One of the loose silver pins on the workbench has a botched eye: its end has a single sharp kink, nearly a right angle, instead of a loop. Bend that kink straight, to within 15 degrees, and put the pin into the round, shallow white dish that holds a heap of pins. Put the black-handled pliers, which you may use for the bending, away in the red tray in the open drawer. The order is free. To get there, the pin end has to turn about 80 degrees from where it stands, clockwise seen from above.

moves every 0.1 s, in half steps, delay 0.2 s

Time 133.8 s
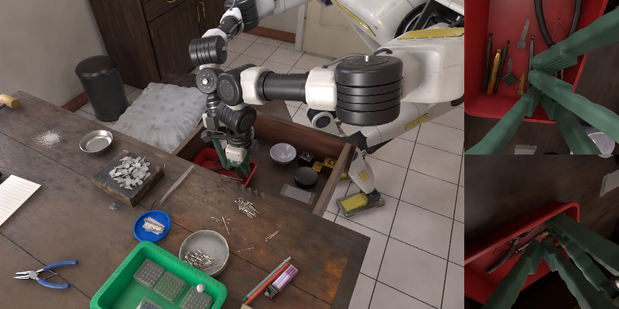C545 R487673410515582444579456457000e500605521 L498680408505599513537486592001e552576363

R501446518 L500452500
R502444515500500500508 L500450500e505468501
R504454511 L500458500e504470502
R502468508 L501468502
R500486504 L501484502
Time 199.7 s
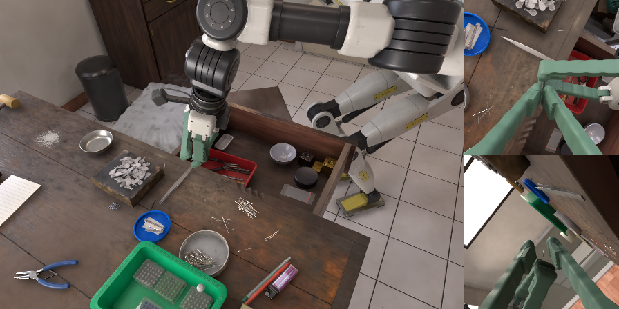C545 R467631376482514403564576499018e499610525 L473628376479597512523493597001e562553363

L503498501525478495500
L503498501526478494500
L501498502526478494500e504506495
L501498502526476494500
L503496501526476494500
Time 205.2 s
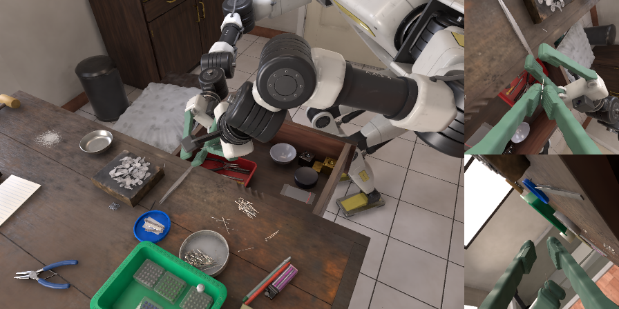C545 R468631378482516403564577501018e497609528 L481622379465578552482440578001e581574343

R510492557517498501500 L499506454478518511500
R514494566520496502500 L497508451474520511500
R514496571522494501503 L494510447472520512500
R515502572526494501500 L493510446473520514500e502482503
R519508572529494502506 L493512446473520514500e505484501
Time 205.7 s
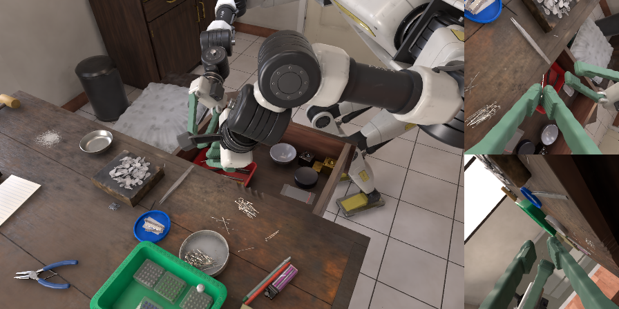C545 R471630396485532407563576516019e490599542 L481624365464584541504458591001e580570345

R522512573533492501500 L493510446471520515500
R524518572538492501504 L493510449471520515500
R522520573539492503500 L493510446473520514500
R525522574539492503504 L493510446473520514500
R524522576540494502500 L495514449477518512500
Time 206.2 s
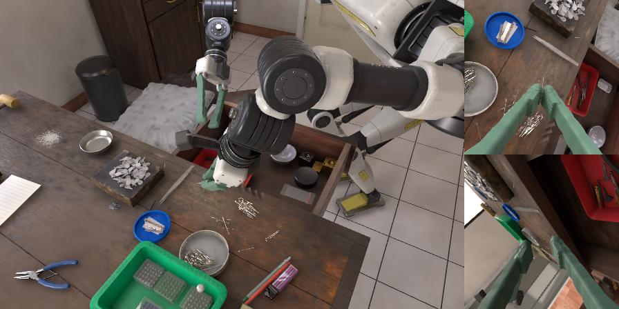C545 R477633413488556418560570539028e489582552 L479626352460587528525481595001e581568345

R526522575540494502503 L495516452478514511500
R524520576540494502500 L495522452483510507500
R524520576540492502504 L497526455490508506500
R524520576540492502500 L499530459
R526522575540494502504 L500532461498500501500
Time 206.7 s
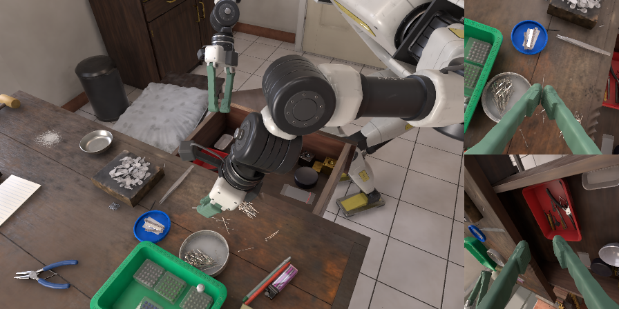C545 R484639436491583444555551567039e492567553 L478632338455587519538499592001e583570343

R526522575538494501500 L500530465
R525522574538494501500 L500526472
R526526568532494502500 L499518479
R526530559524496502500 L499510487
R521534551516498500500 L500504496e502492503
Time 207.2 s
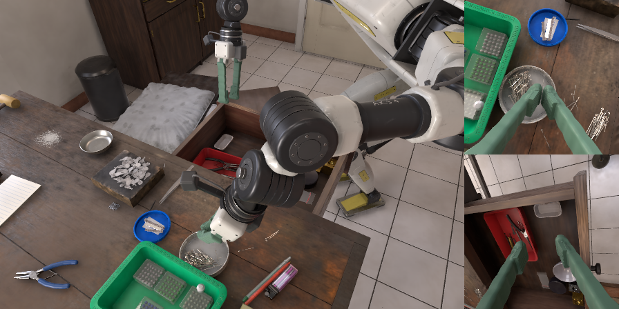C545 R490644454491595469550531581043e496557550 L478639331455587519538500592001e581573343

R518532538e492516510 Le504492500
R515524526503500498500 L500500500
R510516513
R505508504
hold
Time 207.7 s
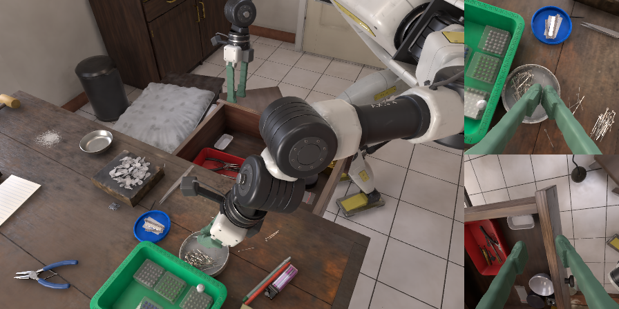C545 R494651463492597476550525583043e494560552 L478639330455587518538500593001e581572344

hold
R500500500
hold
L502506499
L501512502
L502520503
L502526503
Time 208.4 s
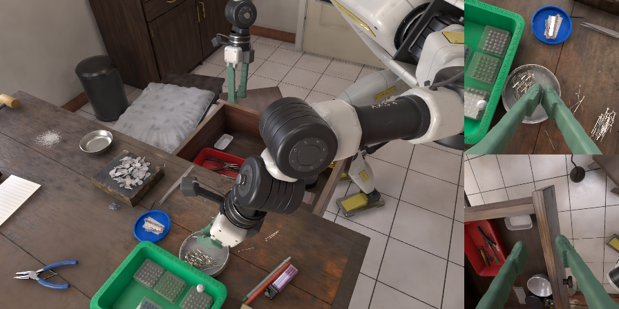C545 R494652463492597477550524583043e494560552 L478640330455587518538500593001e581573343

L503524501
L502518499
L500512500
L500508500
hold
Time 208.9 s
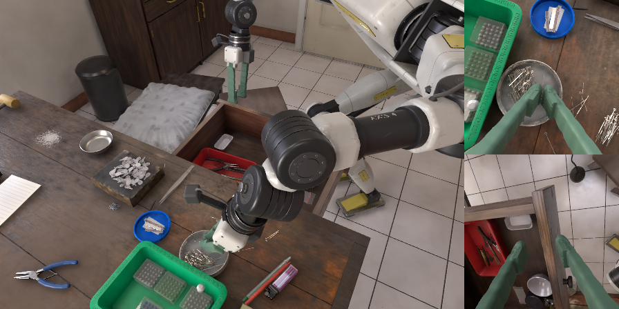C545 R494652463492597477550524583043e494560552 L478646330455587518538500593001e582576342

hold
hold
L500500500500500500510
L500500500500500500506
hold
hold
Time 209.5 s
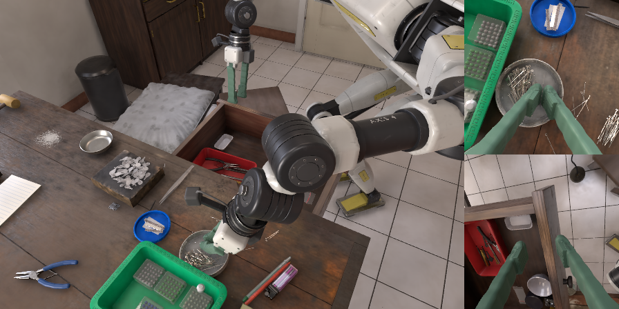C545 R494652463492597477550524583043e494560552 L478646330455587518538500593010e582576342

hold
hold
hold
hold
L500494500
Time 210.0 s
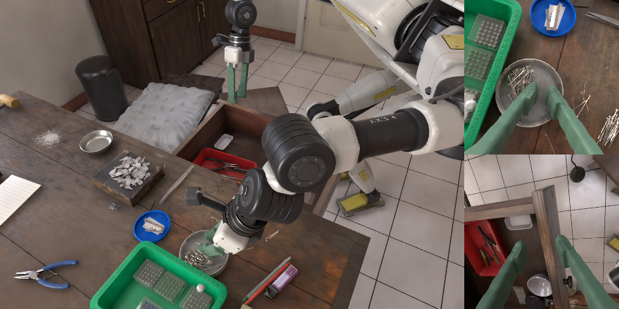C545 R494652463492597477550524583043e494560552 L478646330455587518538500593012e582576342

L498488501500500500507
L497476502
L495464503500500500522
L491452505
L489450504500500500519
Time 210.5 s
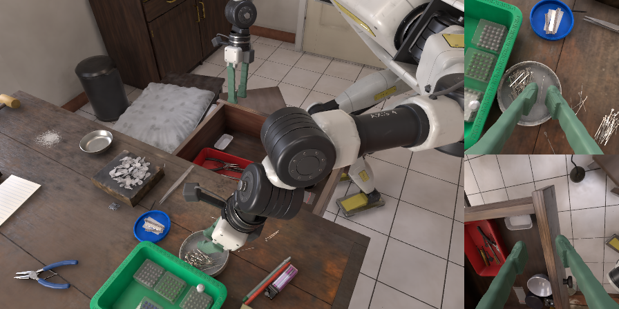C545 R494652463492597477550524583043e494560552 L477640331455587519538500593027e581574343

L490460503
L494474501
R500500500 L497488502
hold
hold
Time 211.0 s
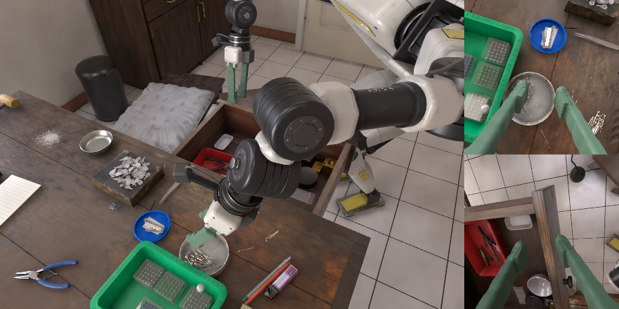C545 R494652463492597477550524583043e494560552 L476632331455587519538500593040e578569346

hold
hold
hold
R500506500 L503496498
R500512500 L505490497
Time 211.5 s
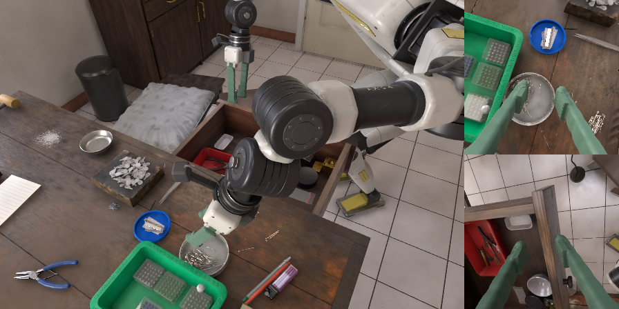C545 R494652463492597476550524583043e494560552 L476632331455587518538500593040e578569346

R500520500 L510480497
R500528500 L514472496
R500534500 L519468493
R500538500 L518466492
R500536500 L517466493
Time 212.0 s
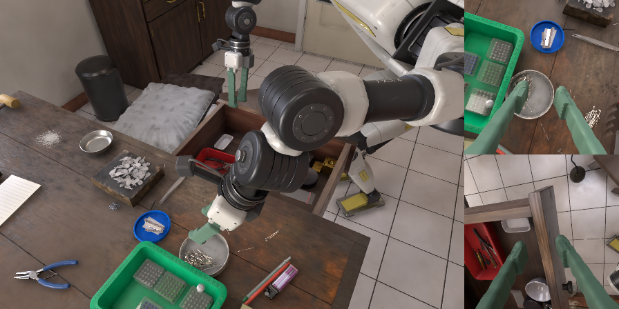C545 R494658463492597477550524583043e493564551 L479627330455587518538500593040e580567346

R500532500 L515470494
R500524500 L511478496
R500514500 L508486498
R500506500
hold
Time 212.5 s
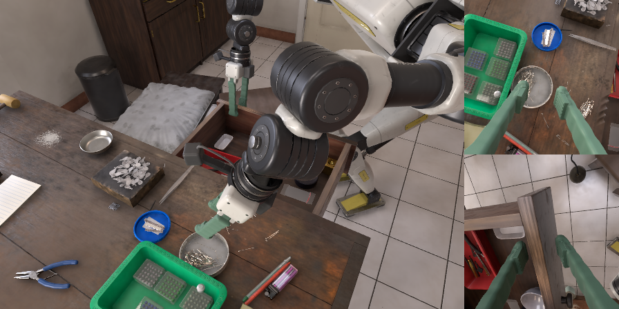C545 R494665463492597477550524583043e492568550 L482620329455587518538500593040e581563346

L500500500
hold
R500500500500500500466
hold
hold
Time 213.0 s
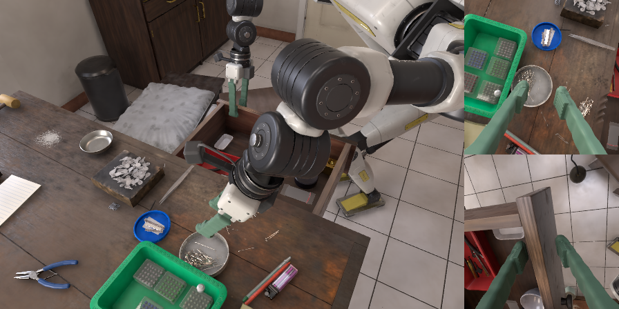C545 R494665463492597476550524583043e492569550 L482619329455587518538500593040e581563346

hold
hold
hold
hold
hold
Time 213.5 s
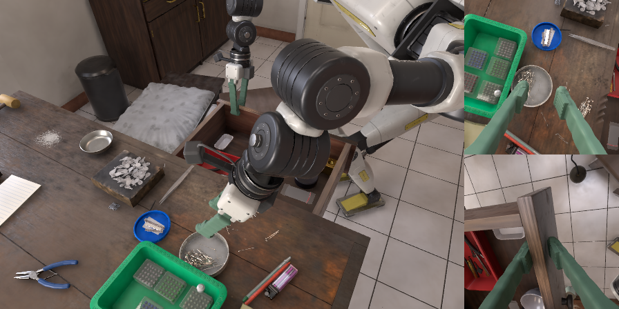C545 R494665463492597477550524583018e492569550 L482619329455587519538500593040e581563346

hold
hold
R499500498
R498500497
R496500493
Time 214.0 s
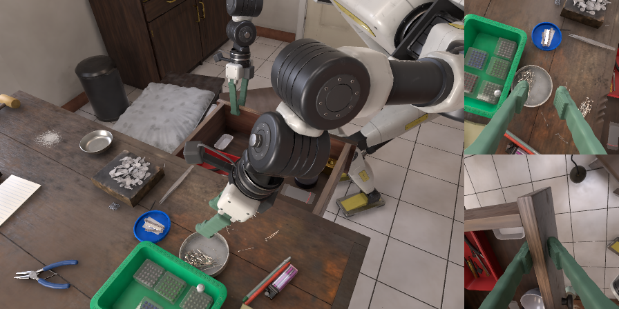C545 R494665463492597477550524583018e492569550 L482619329455587518538500593040e581563346

R493500488
R490500483
R488500479
R487500478
R486500476
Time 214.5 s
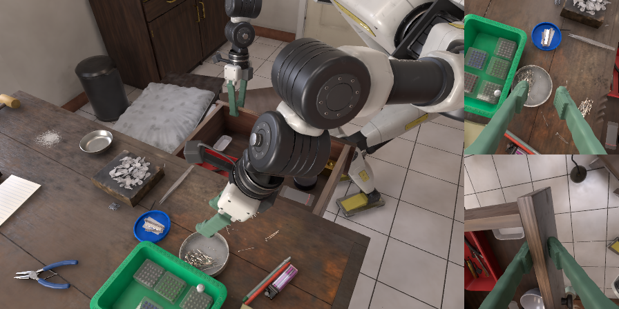C545 R493665460493597477550523583018e492569548 L482619329455587518538500593040e581563346

R485500474
R485500474
R485500474
R485500474
R484500472499500503500
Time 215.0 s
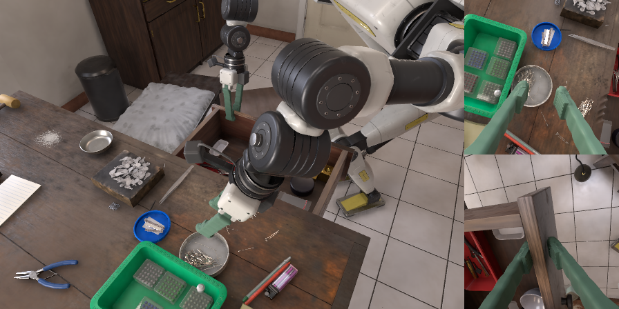C545 R490665455493597477550523584018e493570543 L482619329455587518538500593040e581563346

R484500472
R485500474
R485500474
R485500474
R486500476
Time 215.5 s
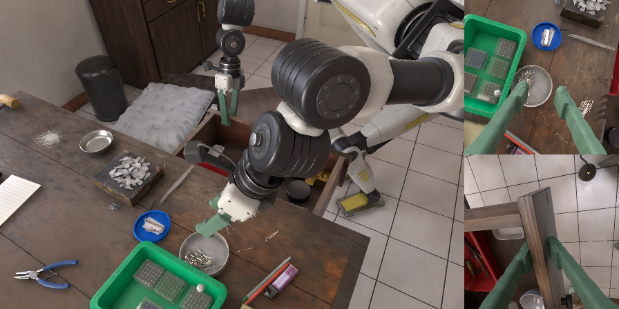C545 R486665449493597478550523584018e495570537 L482619329455587518538500593040e581563346

R487500478
R489500481
R490500483
R492500486
R493500488
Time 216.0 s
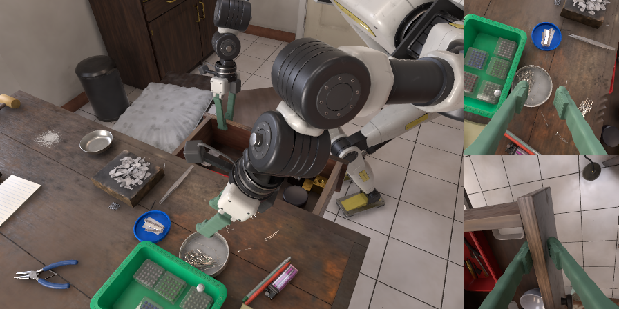C545 R484665444493597478550523584018e497571532 L482619329455587518538500593040e581563346

hold
hold
hold
R497500495497500502527
hold
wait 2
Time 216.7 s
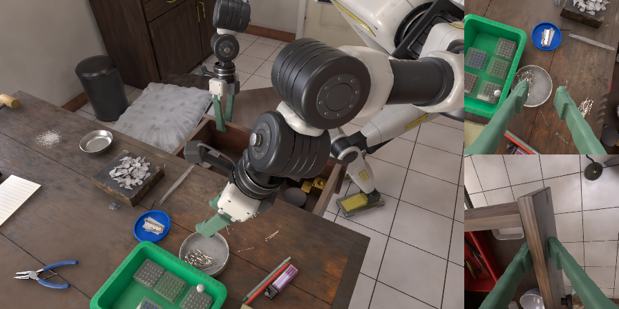C545 R483665443493597477550523584018e497571531 L482619329455587518538500593040e581563346

hold
hold
hold
hold
R500492500
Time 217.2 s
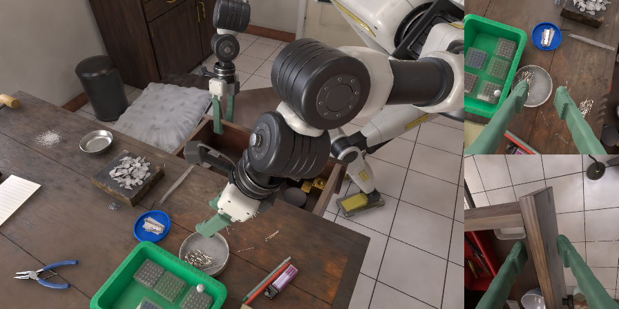C545 R483666443492597476550524583045e497571532 L482619329455587518538500593040e581563346

R500482500
R498470501
R499460503
R503450505
R505444509
R508442514
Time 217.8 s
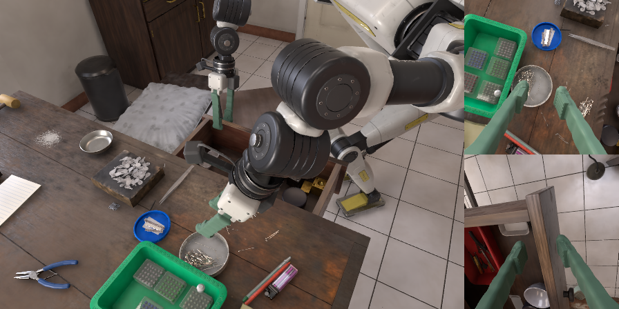C545 R483657443492597476550525583045e498566533 L482619329455587519538500593040e581563346

R511440519
R512442521
R512450523502500499500
R510462517
R506476510
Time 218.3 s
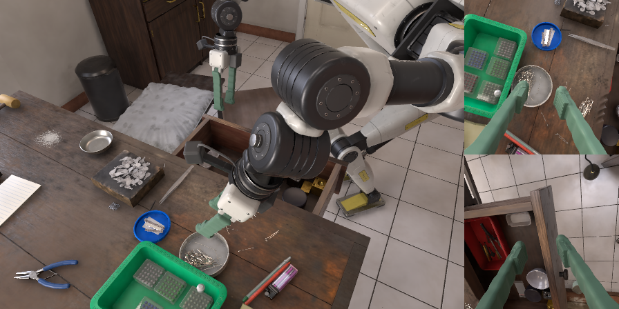C545 R485642448492597476550525583045e499556539 L482619329455587519538500593040e581563346

R503488505
hold
hold
hold
hold
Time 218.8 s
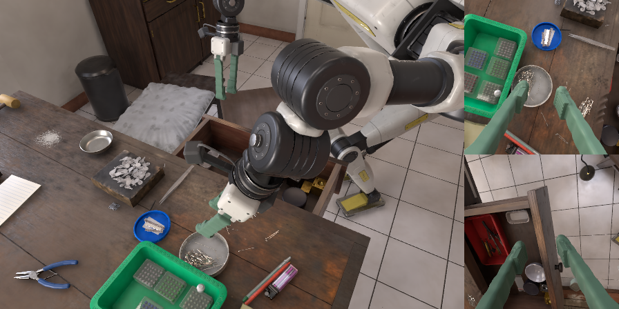C545 R487638450492597477550524583045e500554540 L482619329455587519538500593040e581563346

hold
hold
hold
hold
hold
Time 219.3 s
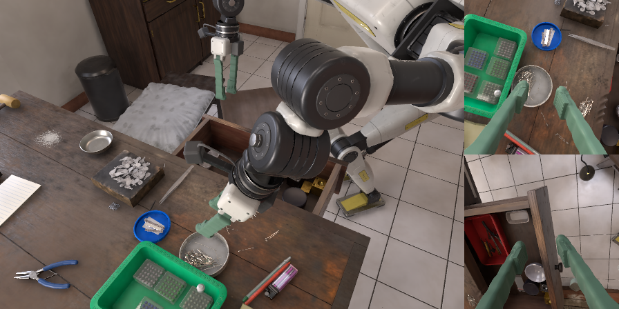C545 R487638450492597477550524583045e500554540 L482619329455587518538500593040e581563346

hold
hold
hold
hold
hold
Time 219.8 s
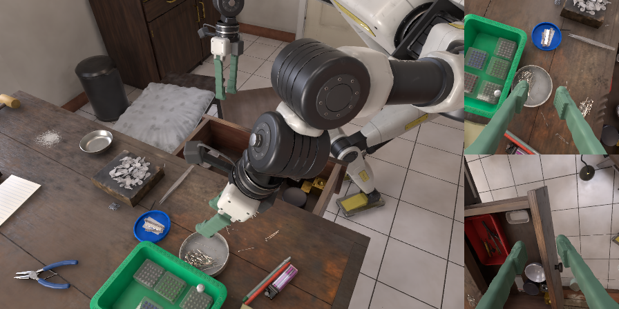C545 R487638450492597477550524583045e500554540 L482619329455587518538500593040e581563346

done
